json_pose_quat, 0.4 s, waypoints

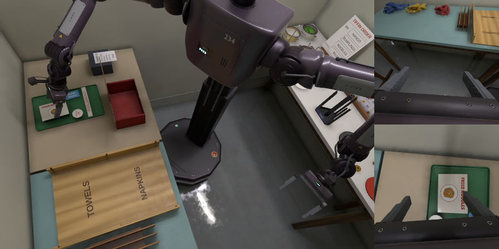R 538 -502 124, 42 -12 -90, -36 -93 -4, 107. L 259 538 247, 77 -24 -59, -38 -92 -12, 110. Base. Camera 706 216 1077, -46 -19 -87, -60 79 15
{"right": {"position": [0.538, -0.502, 0.124], "rotation": [0.021, 0.958, -0.181, 0.222], "gripper": 0.107}, "left": {"position": [0.259, 0.538, 0.247], "rotation": [0.033, 0.869, -0.202, 0.450], "gripper": 0.110}, "base": [0.000, 0.000, 0.000]}

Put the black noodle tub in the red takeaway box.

{"right": {"position": [0.535, -0.544, 0.094], "rotation": [0.044, 0.953, -0.222, 0.203]}, "left": {"position": [0.259, 0.537, 0.247]}, "base": [0.000, 0.000, 0.001]}
